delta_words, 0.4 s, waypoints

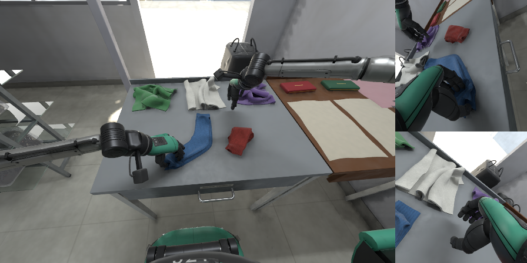R 151 383 478, 0 100 -1, -1 1 100, 45, tips 15 17 124, 21 76 125, 4 76 125, -13 77 121, -28 79 109. L -84 450 234, 3 100 2, -84 4 -54, 36, tips 15 -19 125, 21 -70 125, 4 -70 125, -13 -68 122, -27 -71 109. Base. Head -5 42. Camera 1266, 1 77 63, 100 -1 0

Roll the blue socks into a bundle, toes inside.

R right 0t500500500i500500500m500500500r500500500l500500499 L right 6 down 3 away 4 tipaway 0 close 14t500492500i500509500m500508500r500510500l500508500 E500501
